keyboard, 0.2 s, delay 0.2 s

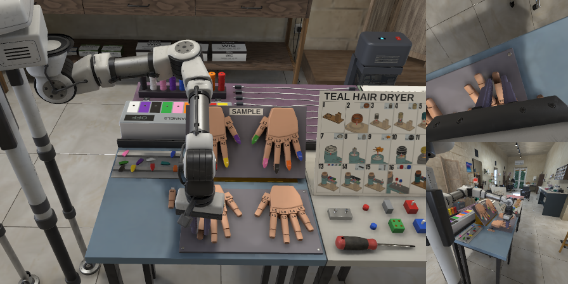R -19 773 586, 0 100 1, -99 0 14, 20. Base. Camera 1665, 1 64 77, 100 -2 0

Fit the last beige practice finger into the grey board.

> a27 r8 w33 q3 z5
